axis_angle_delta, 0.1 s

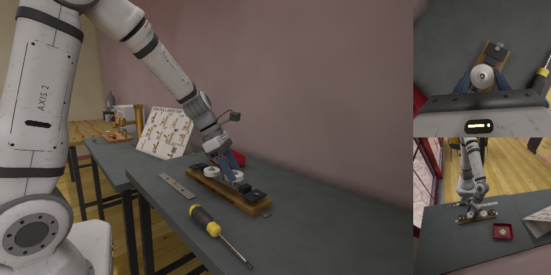R 515 78 925, 38 -35 -86, -69 -73 0, 55. Camera 220 -402 1170, 39 89 -24, 92 -40 0

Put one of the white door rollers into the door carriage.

position: 0.0 0.0 -1.0; rotation: -0.42 0.42 0.80 0.1; gripper: 5.0
